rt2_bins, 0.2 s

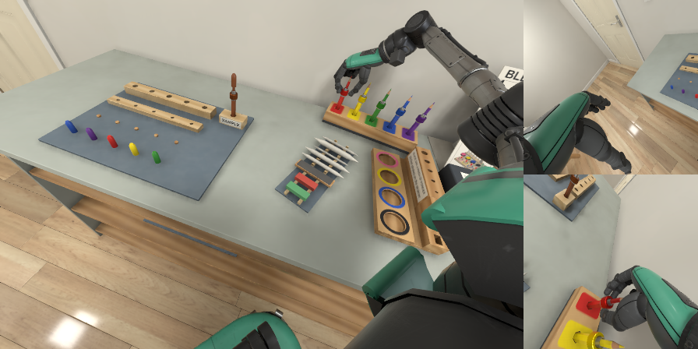R 545 -648 916, 9 -15 -98, 89 45 1, 23, tips 15 28 124, 23 66 126, 6 66 126, -10 41 66, -22 40 59. L 485 287 1289, 0 0 -100, -95 -30 0, 96, tips 15 12 123, 21 -106 124, 4 -106 125, -13 -107 122, -28 -104 102. Base. Head -32 39. Camera 164 -46 1213, 50 -42 -76, -52 -84 11

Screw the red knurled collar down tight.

0 128 128 127 128 128 105 223 128 130 128 128 126 128 128 126 128 128 128 128 128 127 129 128 128 128 128 128 128 0 128 128 128 128 128 128 128 128 128 128 128 128 128 128 128 128 128 128 128 128
